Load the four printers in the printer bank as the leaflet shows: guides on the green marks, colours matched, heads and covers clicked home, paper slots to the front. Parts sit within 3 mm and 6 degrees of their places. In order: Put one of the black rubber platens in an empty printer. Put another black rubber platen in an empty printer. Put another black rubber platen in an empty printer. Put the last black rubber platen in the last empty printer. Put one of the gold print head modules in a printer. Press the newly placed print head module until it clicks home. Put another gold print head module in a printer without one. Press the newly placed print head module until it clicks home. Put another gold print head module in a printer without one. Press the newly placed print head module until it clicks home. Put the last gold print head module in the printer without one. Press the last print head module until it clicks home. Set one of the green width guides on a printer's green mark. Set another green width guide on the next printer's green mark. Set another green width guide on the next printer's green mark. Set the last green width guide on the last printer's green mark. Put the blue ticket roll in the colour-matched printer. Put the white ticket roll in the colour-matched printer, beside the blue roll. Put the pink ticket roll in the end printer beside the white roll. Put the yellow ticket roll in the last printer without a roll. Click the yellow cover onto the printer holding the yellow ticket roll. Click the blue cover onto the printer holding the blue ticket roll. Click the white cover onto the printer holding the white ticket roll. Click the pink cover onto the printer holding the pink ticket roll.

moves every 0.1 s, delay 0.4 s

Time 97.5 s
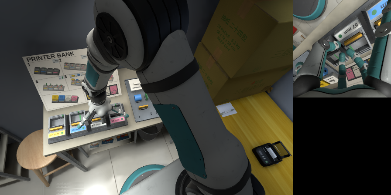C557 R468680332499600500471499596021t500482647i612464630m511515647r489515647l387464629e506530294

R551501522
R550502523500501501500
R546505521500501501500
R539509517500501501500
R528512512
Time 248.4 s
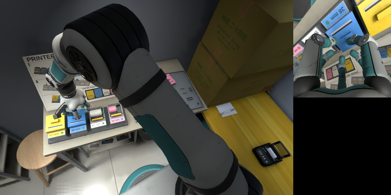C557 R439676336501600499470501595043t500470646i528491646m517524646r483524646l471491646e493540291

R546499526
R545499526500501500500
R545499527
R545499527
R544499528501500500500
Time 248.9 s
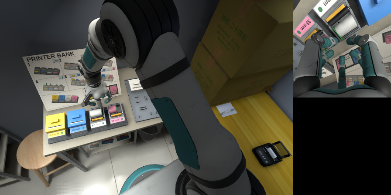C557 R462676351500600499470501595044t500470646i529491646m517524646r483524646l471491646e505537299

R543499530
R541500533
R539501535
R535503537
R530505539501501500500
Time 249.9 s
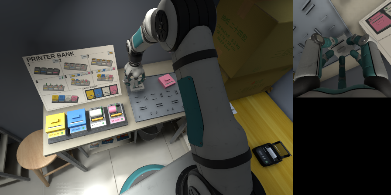C557 R503678388499600500472500596044t500470646i529491646m517524646r483524646l471491646e526543317

R501503500
hold
hold
hold
hold
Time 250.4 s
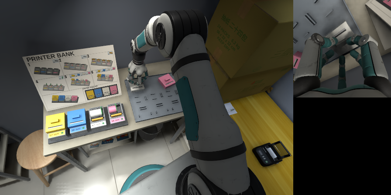C557 R506685397500600500472500596044t500470646i529491646m517524646r483524646l471491646e528554324

R500499499
R499499499
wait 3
R502505498
R502510498
R501513498
R501513499
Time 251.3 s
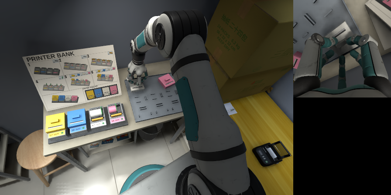C557 R506685397500600500472500596044t500470646i529491646m517524646r483524646l471491646e528554324

R501510499
R501506500
R500502500
hold
hold
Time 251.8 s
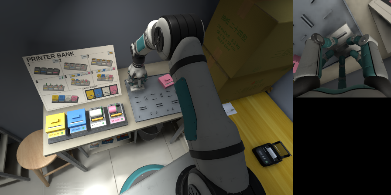C557 R506689396500600500472500596044t500470646i529491646m517524646r483524646l471491646e528557325

Rt500503500i497501500m499498500r502498500l503500500
R501500499t500504500i496501500m498497500r503496500l504501500
Rt500504500i496501500l504501500
Rt500504500i496501500m498497500r503496500l504501500
Rt500504500i495501500m498497500r503496500l505501500
Rt500504500i498500500m498497500r503496500l505501500
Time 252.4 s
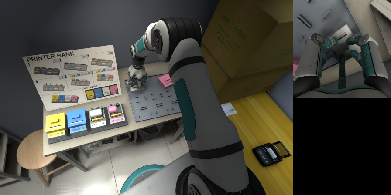C557 R506692397500600500472500596043t500470646i528491646m517524646r483524646l471491646e528559326

Rt500504500i500499500m498497500r503496500l500500499
Rt500504500i500500499m498497500r503496500l500500499
Rt500504500m498497500r503496500
Rt500504500m498496500r503496500
Rt500504500m498496500r503496500
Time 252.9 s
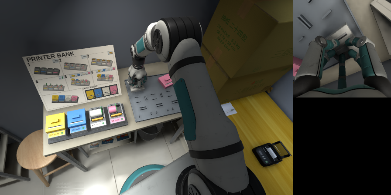C557 R506692396500600500472500596030t500477646i524492647m514520646r487518647l475492647e528559326

Rt500504500m497496500r500499500
Rt500504500m497496500
Rt500505500i499500500m497496500r500500499
Rt500502499i495502498m498497498r504495497l504501499
Rt500508495i487504494m493490492r510487492l513504494
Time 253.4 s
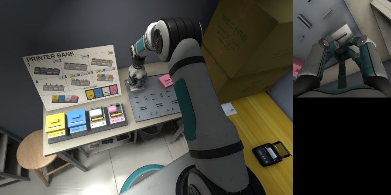C557 R506692397500600501472499596019t500483646i526492647m511515646r490513647l475492646e528559326

Rt500513491i479507489m488483486r514481486l520506489
Rt500514490i479507488m488482486r513481485l521507488
Rt500514491r512481486l520506489
Rm490483488r511482487
hold
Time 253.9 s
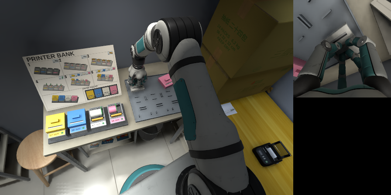C557 R506692397500600501472499596014t500486647i525492646m509513647r491513647l476492646e528559326

hold
R501492499
R500485498
R499475493
R497470486
R494469473i479506489m491483488r510482487
R490473461
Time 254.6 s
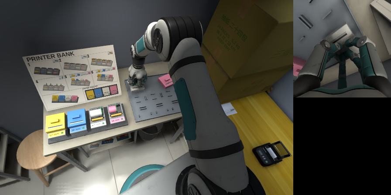C557 R506690396500600500472500596011t500487645i523493646m507512645r493511646l477493645e528558325

R484479455499500499500
R478486454
R472491456
R467493460m492483489r509481488
R463495463499499500500
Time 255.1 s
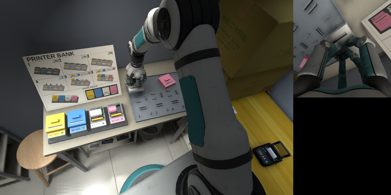C557 R503676383500600501472499596011t500487645i523493646m507511645r493511646l477493645e527542317

R460497466
R459498468
R458499468498500501500
R458499469
R460499471
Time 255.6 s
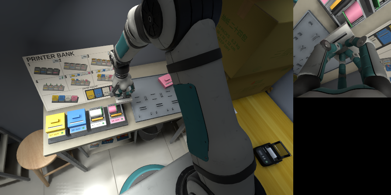C557 R486673360501600500471500596011t500487645i523493646m508511645r493511646l477493645e519532305

R465500475
R471502479i479506488m493483488r508481487l520505489
R480503485
R488504491500499500500
hold
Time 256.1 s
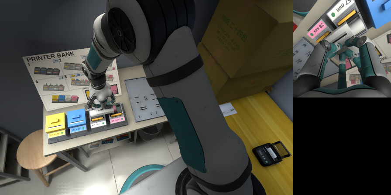C557 R464672343501600499471502596010t500487645i523493646m508511645r493511646l477493645e508531297

R500500499
hold
Rm494483489r508482488
hold
hold
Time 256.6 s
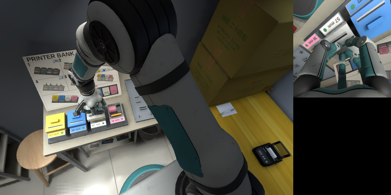C557 R455675337501600499470502595010t500487646i523492646m508511645r492511646l477492645e502533293

hold
R502499500
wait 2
Ri478505488r507482489l520506489
hold
R501501499
R501505499501500501500
R502508500502500501500
R502508500
R501508500i478506488m495483490r506482489
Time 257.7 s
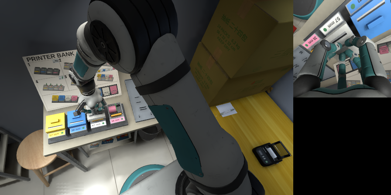C557 R456675338501600498470502595010t500487646i523492646m508511645r492511646l477492645e502533294

R501508500
R501508499
R501507500
R502507500
R502507500
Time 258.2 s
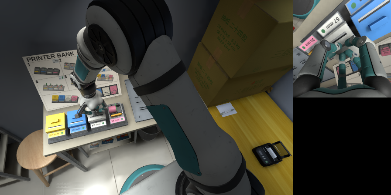C557 R456678338500600500470500595010t500487646i523492646m508511645r492511646l477492645e501535295

R501506499
R501509499
R501511499
R502513499i480507488m488485487r512483486l520507489
R502513499
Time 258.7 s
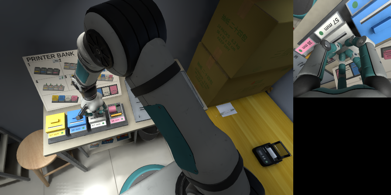C557 R456683338500600500470500595010t500487646i523492646m508511645r492511646l477492645e500538296

hold
R501511499
R501506499
R501503499
R501500499
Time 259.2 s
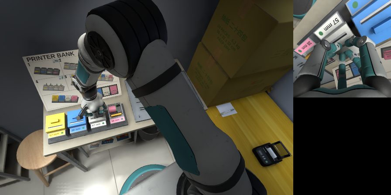C557 R456683338500600500470500595010t500487645i523492645m507511645r493511645l477493645e499539296

R502498499
R502496499
hold
hold
Rt500507496i489503495m495492494r506491494l510503495
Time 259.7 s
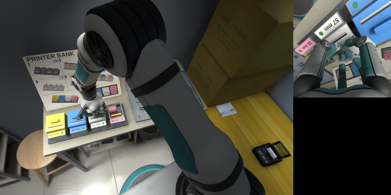C557 R456683338500600500470500595010t500487645i523492645m507511645r493511645l477493645e499538296

Rt500499500i499500500m500499500r500499500l501500500
Ri501500500m501500500r499500500l499500500
R501497500
Rt500500499i500500499m500500499r500500499l500500499
Rt500499499i500500499m500500499r500500499l499500499
Rt500495500i504498500m503504500r497504500l496498500
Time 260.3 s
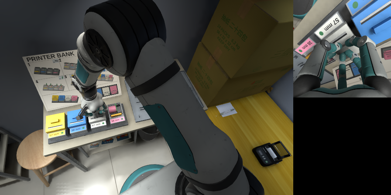C557 R456683338500600500470500595012t500486646i524492646m507512645r493512646l476493646e500538296

Rt500488501i509497501m507509501r492510500l492497501
Ri508497501m507508501r493509501
Ri504498501m506506501r495506501l496498501
Rl499499501
Ri499500500l501500500
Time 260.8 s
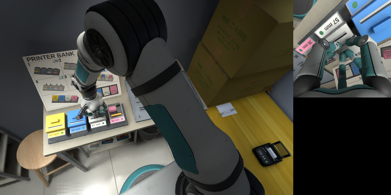C557 R456682338500600500470500595015t500484645i526492645m508513645r492513646l475493645e500538296

R501495499i498501500r499500500l502501500
R501488499i497501500l503501500
R507484503500499500500t500497500i499501500m501502500r498502500l501500500
R517485510i499501500l501500500
R529489518500498500500i499501500l501500500
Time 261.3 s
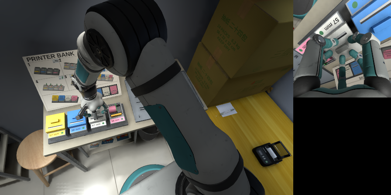C557 R456682338500600500470500595038t500473646i533489647m516522646r485522646l468489647e500538296

R540494525500497500500i498501500l502501500
R546498529500497500500i498501500
R548500530500497500500i498500500
R548499530500497500500
R548499530500496500500
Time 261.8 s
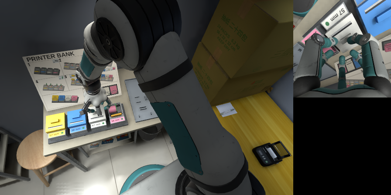C557 R462676342500600500468500595043t500470646i531490647m517524646r483524647l470490647e505533296

R548499530500496499500
R548499530501496499500
R548499530501496500500
R548499530501496500500
R548499530500496500500
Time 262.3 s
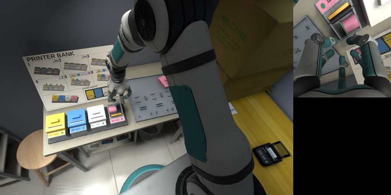C557 R484676358499600500463500593044t500470646i529491646m517524646r482524647l472491647e518533305

R547500530500496499500
R547500530501496499500
R547499530501496500500
R548499530500496500500
R548500530500497500500
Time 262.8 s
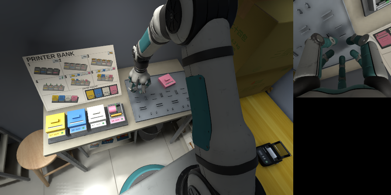C557 R511676377499600500455500589044t500470646i528491646m517524646r482524647l472491647e531536314

R547502530501497499500
R546504529501496499500
R542508526
R535513521500498500500
R524515515500498500500
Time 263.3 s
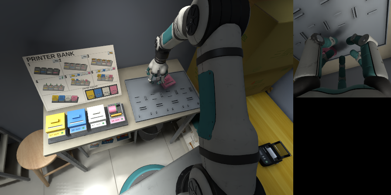C557 R534676393499600499449500586044t500470646i528490646m517524646r482524647l472491647e544543321

R513514508
R505510502
R501504499
R500500499
hold
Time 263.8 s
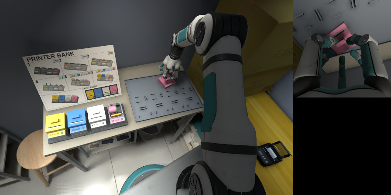C557 R556682409499600499444500583044t500470646i528491646m517524646r482524647l472491647e554556328

hold
hold
hold
R498499498
hold
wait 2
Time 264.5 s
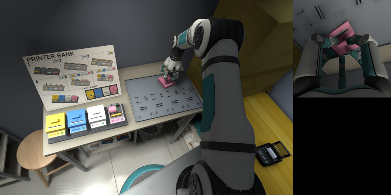C557 R557685410499600500444500583044t500470646i528491646m517524646r482524647l472491647e555559329

R499504498501501500500
R499509498501502500500
R499513498501502500500
R499513499
R500509499
R500505499
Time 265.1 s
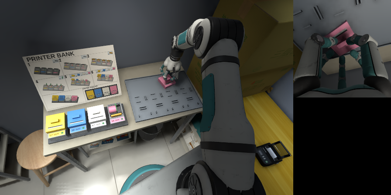C557 R557685409499600500445500583044t500470646i528491646m517524646r482524647l472491647e555559329

R500502499
hold
hold
Rt500501500i499501500m500499500r501499500l502500500
R500499499t500504500i496502500m498496500r503496500l505501500
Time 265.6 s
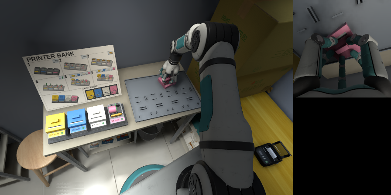C557 R556691409499600501446499584044t500470646i528491646m517524646r482524647l472491647e554563331

Ri496502500
Rt500504500i495501500m497497500r503496500l505502500
R500499499t500504500i495501500m497497500r503496500l501500500
Rt500504500i499500500m497497500r503496500
Rt500504500m497496500r503496500l500500499
Rt500504500i500500499m497496500r503496500
Rt500504500m497496500r503496500
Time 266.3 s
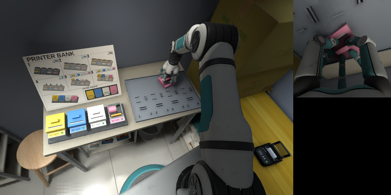C557 R556692409500600501446499584037t500473646i525492647m516521646r485521647l475491647e554563331

Rt500504500m497496500r503495500
Rt500504500m497496500r503495500
Rt500504500m497496500r501499499
Rt500504500m497495500
Rt500504500m500500499r500500499
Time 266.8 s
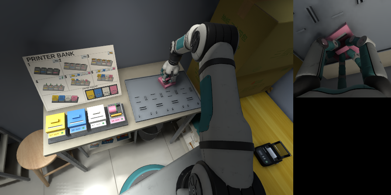C557 R556692409500600501446499584024t500479646i525492647m512516647r489516647l474491647e554563331

Rt500502499i496501499m497496497r503496498l504502499
Rt500507495i488504494m492488491r508489493l513504494
Rt500513492i481506490m487481487r512482488l520506490
Rt500515491i479507488m487480485r512482486l522507488
Rm488482486r511483487
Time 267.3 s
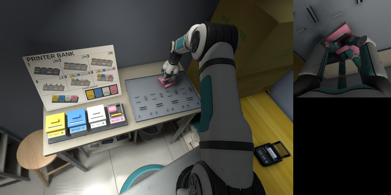C557 R556692409499600501446499584015t500485647i525492647m508513648r491513647l474491647e554563331

Rm489483487r511484488
hold
Rm489482487r510484488
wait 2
R500492499
R499485498
R496476496500501500500
R490471491
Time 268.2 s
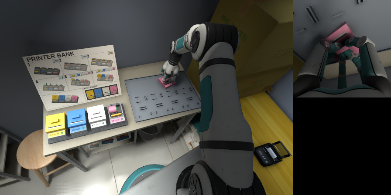C557 R556692409499600501446499584010t500486646i523493646m507510646r493511645l477492646e554563331

R479470483500502500500
R469474475499503500500
R463479471499504499500i480506489m490482487r510483488l521505488
R460485469499504500500
R459490468499504500500
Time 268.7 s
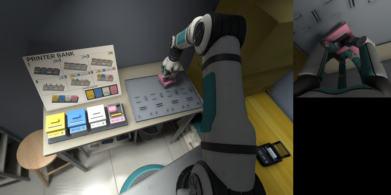C557 R554683408499600501447499585010t500486646i523493646m507510646r493511645l477492646e553555328

R460492467499504500500
R459494467500504500500
R459496467500504500500
R459498467499503501500
R460499468499504501500
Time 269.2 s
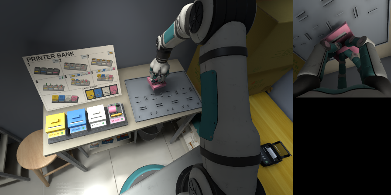C557 R535674392500600500453500588010t500486646i523493646m507510646r493510645l477492646e544540319

R460499468499504500500t500515491i479505489m491482488r509483489
R460499468499504500500
R460499467499504500500
R460499467499504501500
R460499468500503501500
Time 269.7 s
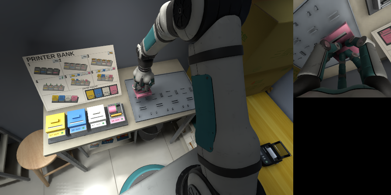C557 R512672372501600500461500592010t500486646i523493646m507510646r493510645l477492646e533532311

R462500469500503500500
R467500473499503500500
R473501479
R482503485500501501500
R490504490500501501500
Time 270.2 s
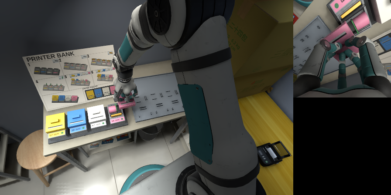C557 R490672354501600499467501594010t500486646i523492646m507510646r493510646l477492646e521528302

R496503496
hold
hold
Rm492482488r508483488l522505488
hold
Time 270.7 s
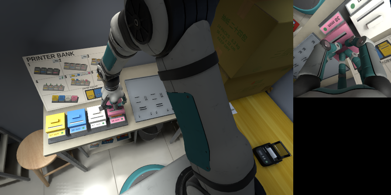C557 R479674345501600499470501595010t500486646i523492646m507510646r493510646l477492646e514528298

hold
R502499499
R503499500
hold
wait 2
R501503500501500500500
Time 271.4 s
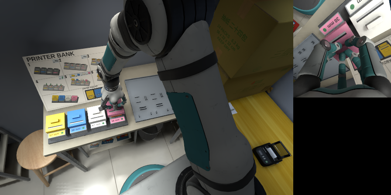C557 R479674345501600499470501595010t500486646i523492646m507510646r493510646l477492646e514528298

R501508500502500500500
R501510500
R501508500t500515490i478505488m493483489r507483488
R501508500
R502508499
R501507500
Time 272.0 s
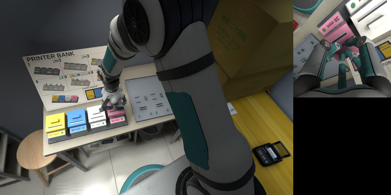C557 R479676345501600500470500595010t500486646i523492646m507510646r493510646l477492646e513529299

R501507500
R501507500
R502507499
R502507499
R502510499
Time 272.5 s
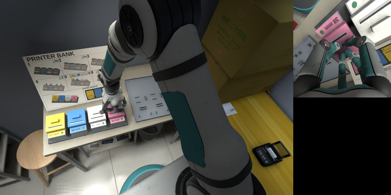C557 R479682345501600501470500595010t500485646i523492646m507510646r493510645l477491646e511532301

R502512499t500515492i480508489m487483486r512484487l520508489
R502513499
hold
hold
R502509499
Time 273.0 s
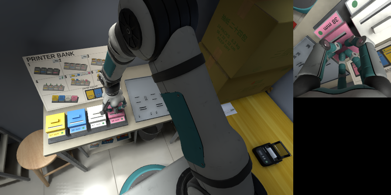C557 R479683346500600501470499595009t500485645i523492645m507509645r493509645l477491646e511534302

R502505499
R502501499
R502499499
R502497499
R502496499
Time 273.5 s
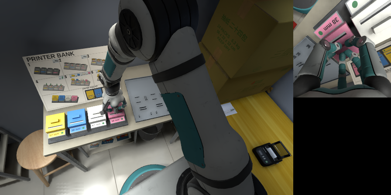C557 R479683345500600500470500595009t500486645i523492645m506510645r493510645l477492646e511534302

hold
hold
Rt500507496i489503495m494491494r506491494l511503495
Rt500499500i499500500m500499500r500499500l501500500
Ri501500500m500500499r499500500l499500500
